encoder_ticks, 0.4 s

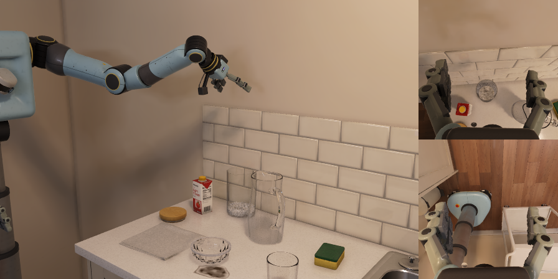R joints 29 0 84 0 -113 0, 515 -241 1081, 0 0 -100, 0 -100 0, 104. L joints 69 17 45 -43 -91 59, 647 597 1377, 8 80 -60, 99 -10 -1, 104. Torso joints 701. Camera 1573 -613 1537, -64 74 -22, 76 65 -1
2373,2048,3004,2048,767,2048,104,2829,2242,2559,1563,1017,2720,104,701

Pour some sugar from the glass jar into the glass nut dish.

2370,2049,3001,2048,774,2048,104,2825,2243,2561,1564,1017,2721,104,657
